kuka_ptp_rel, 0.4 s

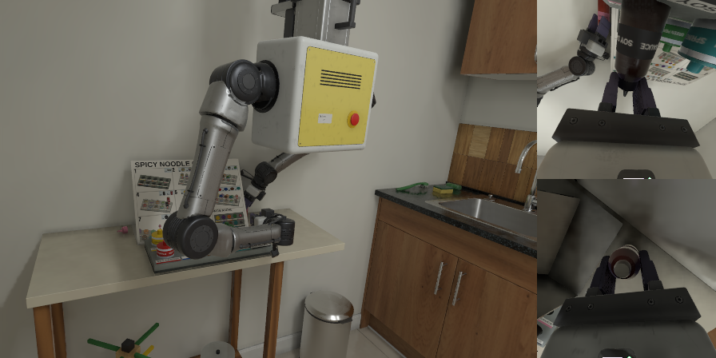R joints 64 35 -113 99 29 -41 62, 473 -121 62, 38 27 -88, 58 -82 -1, 38. L joints -8 26 -82 110 -89 -73 -85, 196 21 114, 98 -17 -13, 17 99 0, 25. Torso joints 545. Base. Camera -695 699 537, 76 -61 -24, -61 -79 8

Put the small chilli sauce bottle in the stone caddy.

R: PTP_REL {A1 -0.08, A2 -0.12, A3 0.03, A4 -0.15, A5 -0.02, A6 0.03, A7 0.01}
R: GRIP(34.9)
L: PTP_REL {A1 -0.33, A2 0.69, A3 0.44, A4 2.14, A5 2.68, A6 0.86, A7 -2.37}
L: GRIP(15.2)
